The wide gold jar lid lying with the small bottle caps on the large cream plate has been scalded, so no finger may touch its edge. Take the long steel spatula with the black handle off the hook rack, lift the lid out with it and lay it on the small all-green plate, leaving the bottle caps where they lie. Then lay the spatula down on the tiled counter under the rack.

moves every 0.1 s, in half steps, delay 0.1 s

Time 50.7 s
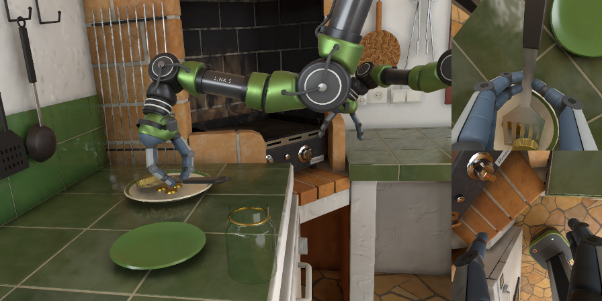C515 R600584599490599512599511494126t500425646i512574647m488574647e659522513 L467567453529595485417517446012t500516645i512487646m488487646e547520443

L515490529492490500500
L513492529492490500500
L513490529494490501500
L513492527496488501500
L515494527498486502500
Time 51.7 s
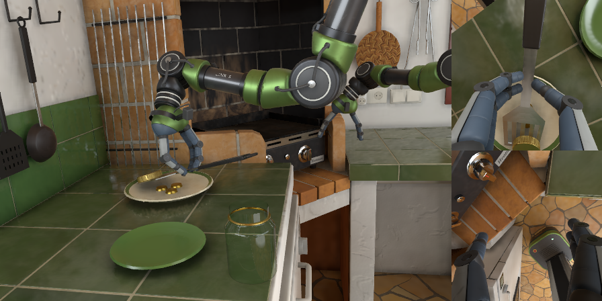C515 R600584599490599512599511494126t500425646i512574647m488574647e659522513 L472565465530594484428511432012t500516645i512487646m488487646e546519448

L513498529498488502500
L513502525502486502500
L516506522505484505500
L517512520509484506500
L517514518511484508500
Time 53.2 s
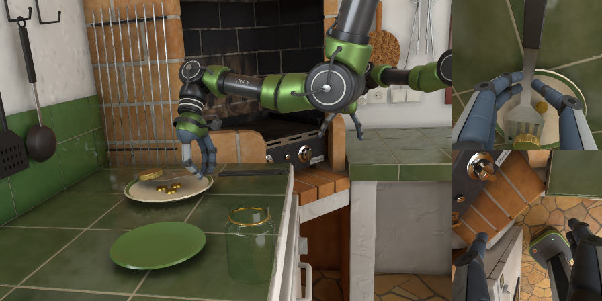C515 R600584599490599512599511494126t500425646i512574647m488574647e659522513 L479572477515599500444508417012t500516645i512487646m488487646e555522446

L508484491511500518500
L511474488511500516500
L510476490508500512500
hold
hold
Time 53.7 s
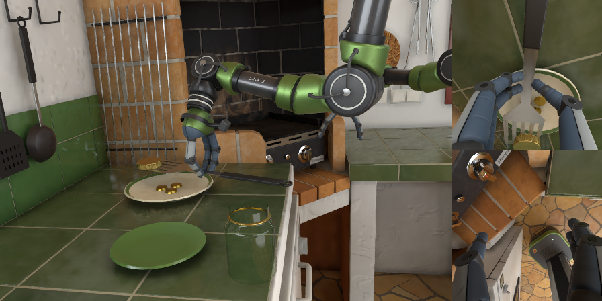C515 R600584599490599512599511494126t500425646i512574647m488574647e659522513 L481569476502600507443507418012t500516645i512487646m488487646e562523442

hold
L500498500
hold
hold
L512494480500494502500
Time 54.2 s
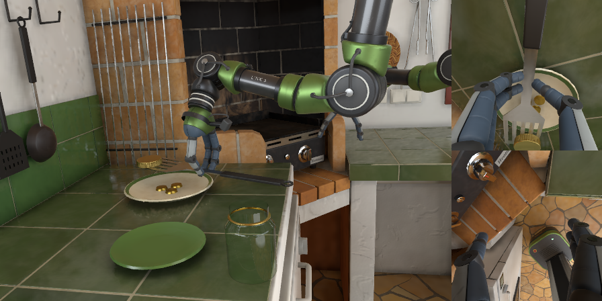C515 R600584600490599512599511494126t500425646i512574647m488574647e659522513 L481569476502600507443507418012t500517645i512487646m488487646e563524441

L524492462497488504500
L533490445495484503500
L539488436495482503500
L543486425496478501500
L548486414498474502500
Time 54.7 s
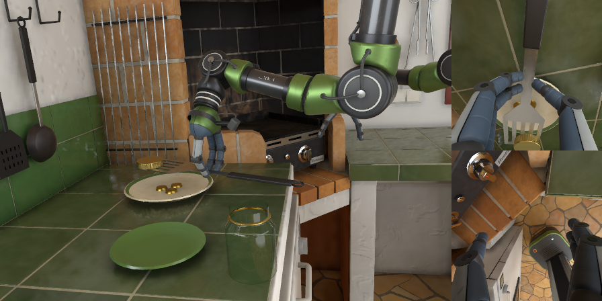C515 R600584599490599512599511494126t500425646i512574647m488574647e659522513 L485568468499600505450504414012t500517645i512487646m488487646e568524438

L552486400498470500500
L554486392498468498500
L555486386496466497500
L553488386497464495500
L551492386495464493500
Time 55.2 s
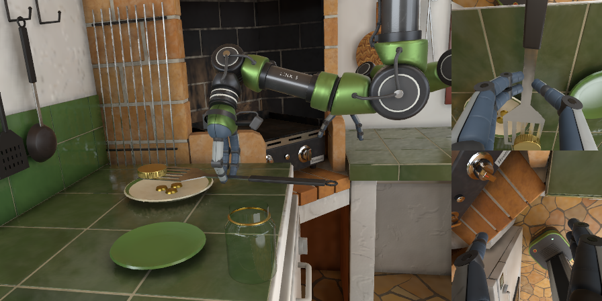C515 R600584599490599512599511494126t500425646i512574647m488574647e659522513 L495565448499600504470503405012t500517645i512487646m488487646e581524432

L547492387493464493500
L540494392494468491500
L534494401494472491500t500479490i500517492
L525494415494482491500
L519494426493492493500
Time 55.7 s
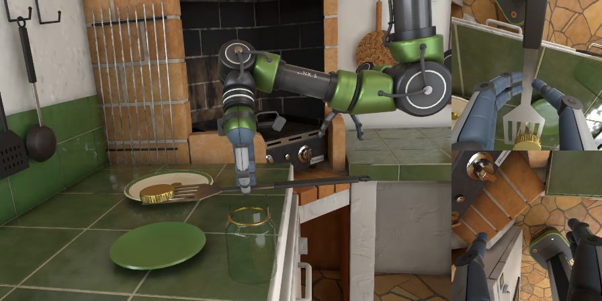C515 R600584599490599512599511494126t500425646i512574647m488574647e659522513 L505564424504600501494501400012t500517645i512487646m488488646e588524433

L513494433495498493500
L512496439497500493500
L509496457
hold
hold
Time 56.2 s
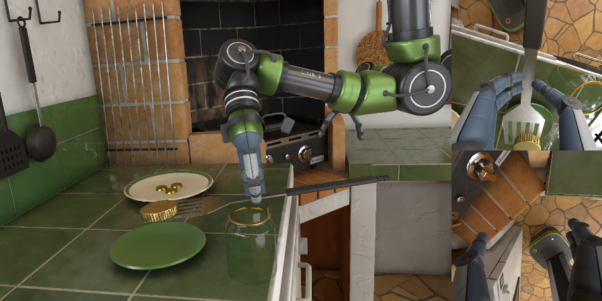C515 R600584599490599512599511494126t500425646i512574647m488574647e659522513 L508563410509600499498499400012t500516645i512487646m488487646e588524435

hold
hold
hold
hold
L500500498
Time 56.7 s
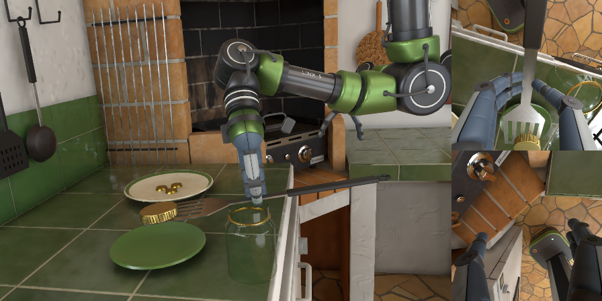C515 R600584599490599512599511494126t500425646i512574647m488574647e659522513 L508563410509600498498499400012t500516645i512487646m488487646e588524435

hold
hold
hold
L500502498495502495500
L498506498490502490500
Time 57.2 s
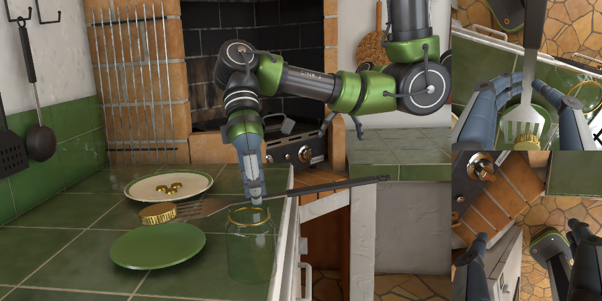C515 R600584599490599512599511494126t500425646i512574647m488574647e659522513 L508563410509600498498499400012t500516645i512487646m488487646e587524435

L496508497487502485500
L496510497487502483500
L496510497487502483500
L495508497487502483500
L495500497487502485500
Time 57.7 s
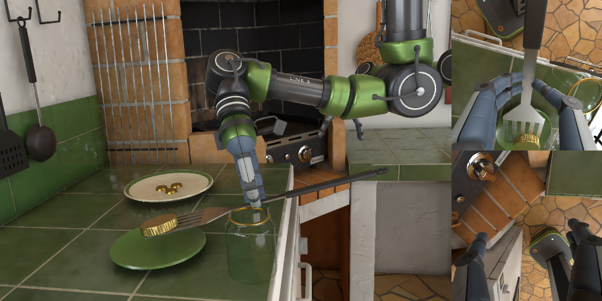C515 R600584599490599512599511494126t500425646i512574647m488574647e659522513 L507565409519598490496490401012t500516645i512487646m488487646e583524434

L495492497486504487500
L494488499486504487500
L494486499488504487500
L496486501488502487500
L502488502490502490500
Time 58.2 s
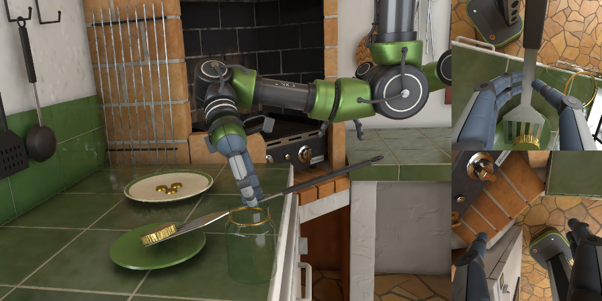C515 R600584599490599512599511494126t500425646i512574647m488574647e659522513 L506564409529594480492481402012t500516645i512487646m488487646e577525434

L509490506493498493500
L519494508496496497500
L529496510500494500500
L533498511502492500500
L532500512504492503500
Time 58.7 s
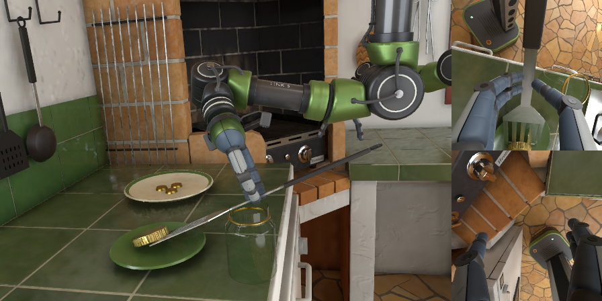C515 R600584599490599512599511494126t500425646i512574647m488574647e659522513 L508563410534591475492477403012t500516645i512487646m488487646e576525434

L534502513505490503500
L532506512507490507500
L533508511509490508500
L535512509510490510500
L535512509512490513500
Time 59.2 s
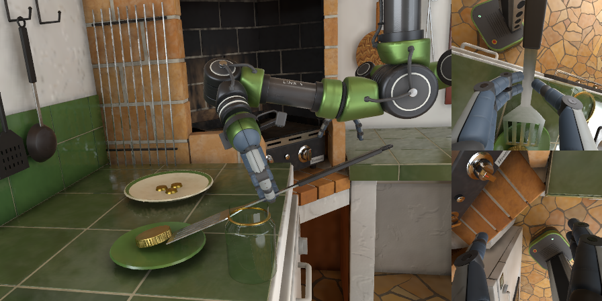C515 R600584599490599512599511494126t500425646i512574647m488574647e659522513 L514564413532593481500480402012t500516645i512487646m488487646e582524433

L535508511513490515500
L533500511513492515500
L526488511515492517500
L522478511513494519500
L515478507509496516500
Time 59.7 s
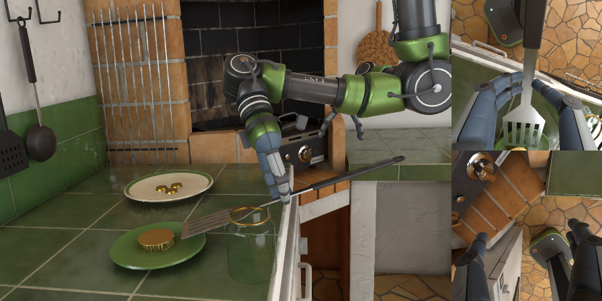C515 R600584599490599512599511494126t500425646i512574647m488574647e659522513 L521565416523597492508490401012t500516645i512487646m488487646e592523433

L508486502
L502496498502500502500
Lt500478490i500517493m500518492
hold
L500498498
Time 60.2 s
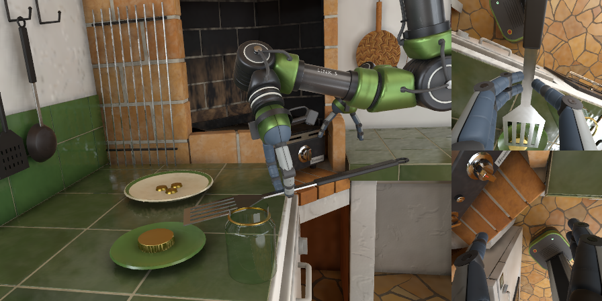C515 R600584599490599512599511494126t500425646i512574647m488574647e659522513 L522563417516599496510495401012t500516645i512487646m488487646e596522433

hold
L487496506502504500500
L458494516502508502500
L429490527504512503500
L412488532504514503500
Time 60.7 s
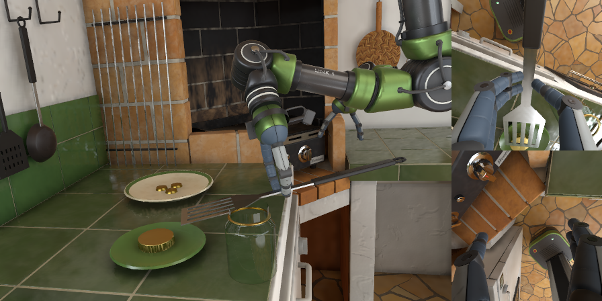C515 R600584599490599512599511494126t500425646i512574647m488574647e659522513 L520563418516599497508495400012t500516645i512487646m488487646e594523433

L402488534504516503500
L391486538503522505500
L382486542505528505500
L375484543507534505500
L373486542507538504500
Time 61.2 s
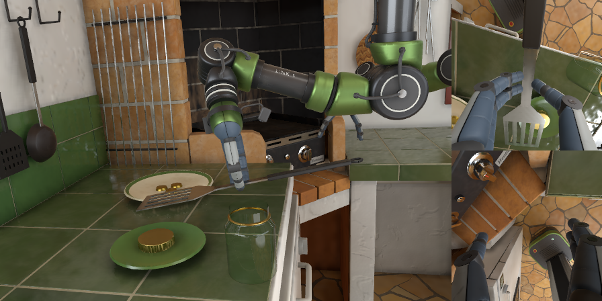C515 R600584599490599512599511494126t500425646i512574647m488574647e659522513 L498561425514599497494497400012t500516645i512487646m488487646e575525434

L372488540507540504500
L372492538507544504500
L373496536507546505500
L378500531505548505500
L385502526505548505500
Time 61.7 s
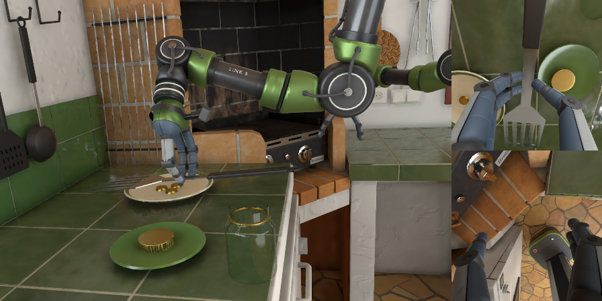C515 R600584599490599512599511494126t500425646i512574647m488574647e659522513 L470559434511599498465502406012t500516645i512487646m488487646e553522438

L392504521503548505500
L398506519503548505500
L403508516501548504500
L408512512501550504500
L413516509502550502500
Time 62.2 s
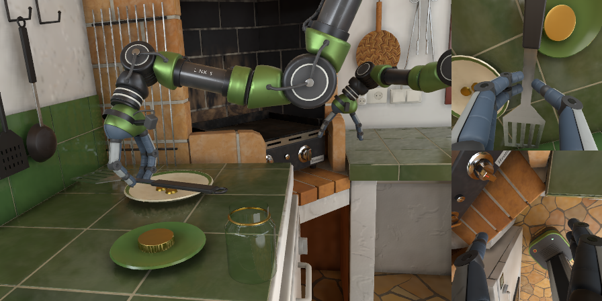C515 R600584599490599512599511494126t500425646i512574647m488574647e659522513 L446561439509600497434503425012t500516645i512487646m488487646e538517440

L418522504502550502500
L426528502502548502500
L435532499502546502500
L445536497502546502500
L452540497502544502500
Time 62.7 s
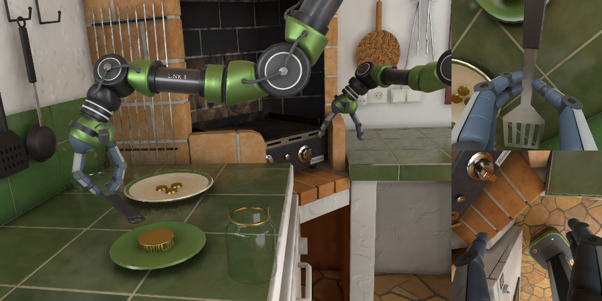C515 R600584599490599512599511494126t500425646i512574647m488574647e659522513 L428566441507600495412504453012t500516645i512487646m488487646e526511440

L462544497502538502500
L474546497502528502500
L488546498504516503500
L496544497
L500536498504502503500
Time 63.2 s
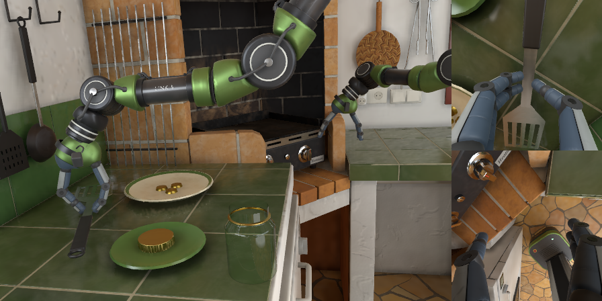C515 R600584599490599512599511494126t500425646i512574647m488574647e659522513 L420576441505600494403504476012t500516645i512487646m488487646e520506439

L504528499
L504516499
L504508499
hold
hold
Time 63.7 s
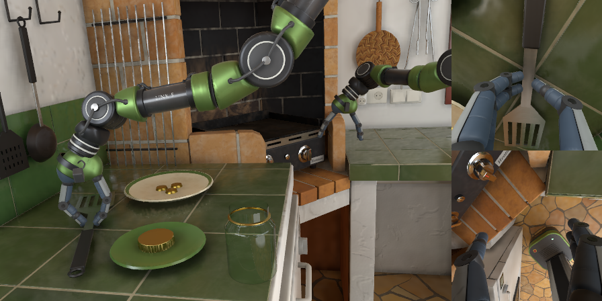C515 R600584599490599512599511494126t500425646i512574647m488574647e659522513 L420582441504600496403503477012t500516645i512487646m488487646e519506439

hold
hold
hold
L506496499
hold
hold
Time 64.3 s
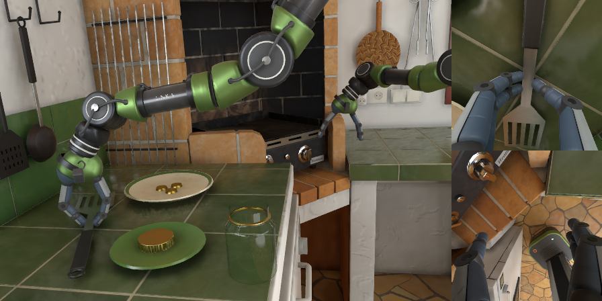C515 R600584599490599512599511494126t500425646i512574647m488574647e659522513 L420582440504600496403503477012t500516645i512487646m488487646e519506439

hold
L502496500
hold
Lt500483493i500513495m500513495
Lt500494498i500505499m500505499
Lt500501500i500499500m500499500
Lt500502500i500498500m500498500
Lt500503500i500497499m500497499
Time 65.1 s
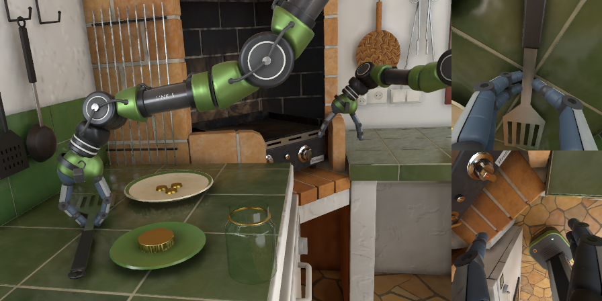C515 R600584599490599512599511494126t500425646i512574647m488574647e659522513 L420582441504600496403503477014t500517645i512486647m488486647e519506439

Lt500504500i500495500m500495500
Lt500505500i500493500m500493500
Lt500504500i500494500m500494500
Lm500496500
hold
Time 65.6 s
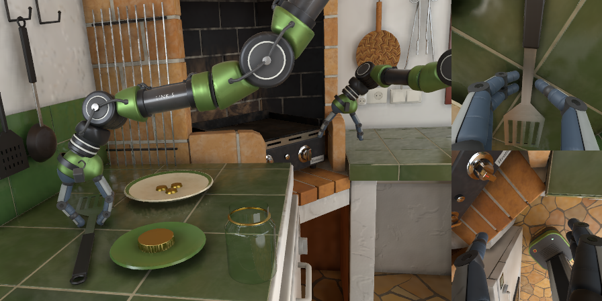C515 R600584599490599512599511494126t500425646i512574647m488574647e659522513 L420582441504600496403503477027t500523645i512479647m488479646e519506439

L504496499t500503500i500497500m500497500
L504482499
L506464499t500504500i500496500m500495500
L508444500501500504500t500503500i500496500
L515432499501500506500t500504500i500496500m500496500
L525420499501500515500t500506500i500494500m500494500
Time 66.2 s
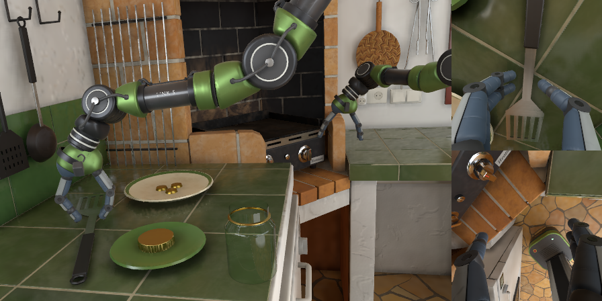C515 R600584599490599512599511494126t500425646i512574647m488574647e659522513 L420578441503600496403502477037t500528645i512474647m488473646e521507439

L537414497500500518500t500504500i500496500m500496500
L547416497501500525500t500507500i500493500m500493500
L554426496500500529500t500504500i500496500m500496500
L556440497502500531500t500506500i500494500m500494500
L556452497502500531500
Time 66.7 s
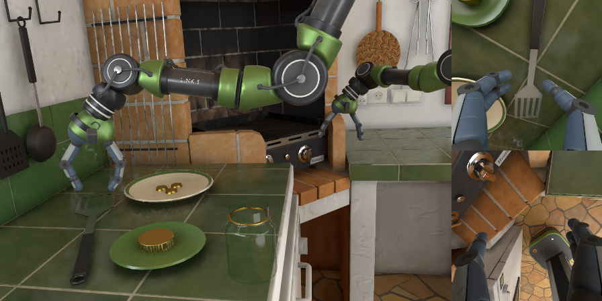C515 R600584599490599512599511494126t500425646i512574647m488574647e659522513 L427561440489599496403488477052t500535645i512466647m488466647e536516438

L555460499502500531500t500506500i500494500m500494500
L553466498500500529500t500504500
L539478500500500520500
L521488498
hold
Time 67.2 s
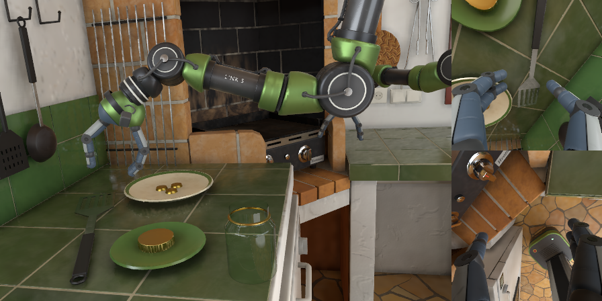C515 R600584599490599512599511494126t500425646i512574647m488574647e659522513 L437553440468595497408468477065t500542645i512460647m488460647e555523436

hold
L500500498500500500500
hold
hold
hold
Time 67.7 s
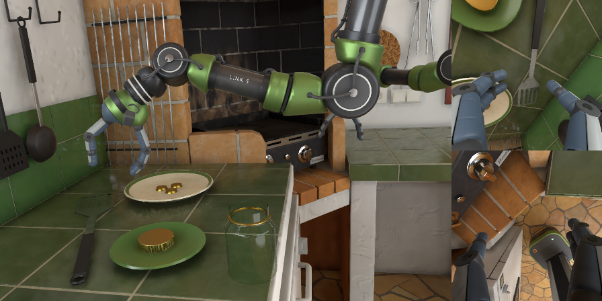C515 R600584599490599512599511494126t500425646i512574647m488574647e659522513 L437552440467594497408467477065t500542645i512459647m488459646e557523436

hold
hold
hold
hold
hold
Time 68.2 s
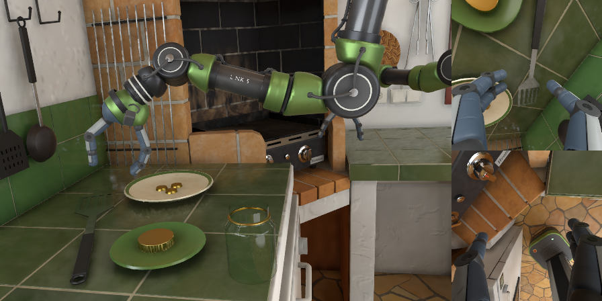C515 R600584599490599512599511494126t500425646i512574647m488574647e659522513 L438552440467594497408467477065t500542645i512459647m488459646e557523436

hold
hold
hold
hold
hold
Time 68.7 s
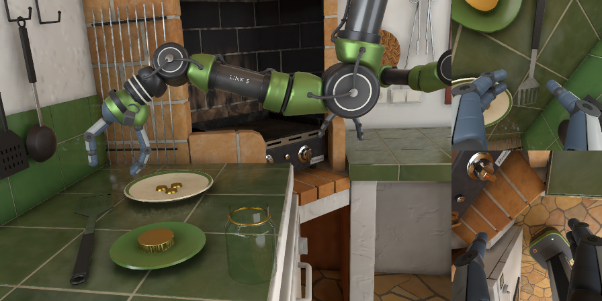C515 R600584599490599512599511494126t500425646i512574647m488574647e659522513 L438552440467594497408467477065t500542645i512459647m488459646e557523436

done
